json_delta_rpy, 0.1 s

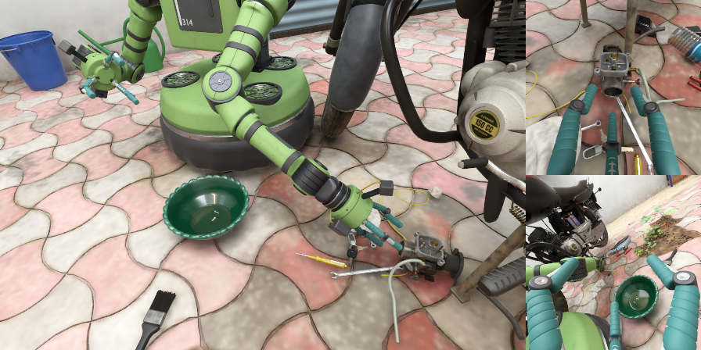R 423 -37 367, 38 92 -7, 92 -38 -1, 102. L 370 623 91, -11 81 -58, 83 39 39, 57. Camera 832 584 631, -65 -39 -65, -46 89 -7

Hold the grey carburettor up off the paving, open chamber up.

{"left": {"position": {"x": -0.4, "y": 6.4, "z": -5.5}, "rotation": {"roll": 0.0, "pitch": -0.5, "yaw": 0.6}}}
